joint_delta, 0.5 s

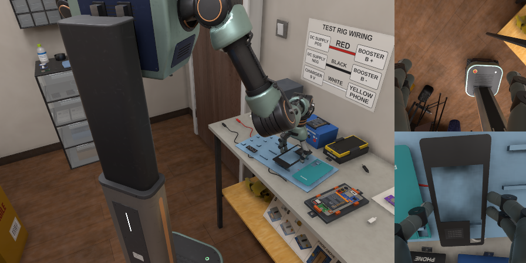R joints -7 30 83 31 -77 -66, 371 -429 44, 1 1 -100, 47 88 1, 74, tips 0 -47 146, 12 44 147, -12 44 147. L joints 27 11 87 11 -114 89, 540 307 251, 0 0 -100, 0 -100 0, 126, tips 0 75 145, 12 -74 147, -12 -74 147. Torso joints 905. Base. Camera -626 -538 775, 74 41 -54, 45 -89 -6

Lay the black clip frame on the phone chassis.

R386639545637570551497t500502500i500498500m500499500 B500500500
